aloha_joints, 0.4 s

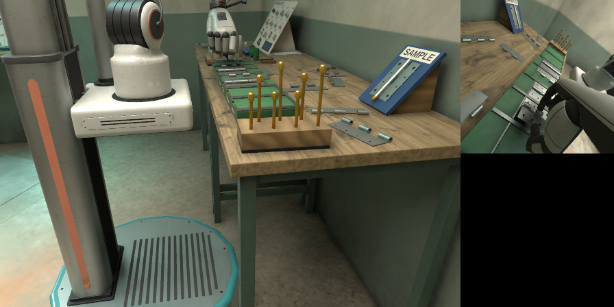R joints -63 30 92 -47 103 126, 365 422 885, 3 11 -99, 0 -99 -11, 20, tips 23 37 156, 24 93 156, 9 64 89, -14 61 79, -31 60 72. Torso joints 471. Base. Camera 166 -906 1118, 13 89 -43, 99 -16 -2
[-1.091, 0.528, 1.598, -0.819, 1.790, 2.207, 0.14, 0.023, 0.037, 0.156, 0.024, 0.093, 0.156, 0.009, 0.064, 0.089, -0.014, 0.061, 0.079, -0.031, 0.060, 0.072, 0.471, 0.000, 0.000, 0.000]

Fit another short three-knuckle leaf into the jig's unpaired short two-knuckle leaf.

[-1.091, 0.530, 1.603, -0.799, 1.775, 2.217, 0.03, 0.025, 0.055, 0.148, 0.026, 0.080, 0.151, 0.009, 0.064, 0.089, -0.014, 0.062, 0.079, -0.031, 0.060, 0.072, 0.471, 0.000, 0.000, 0.000]
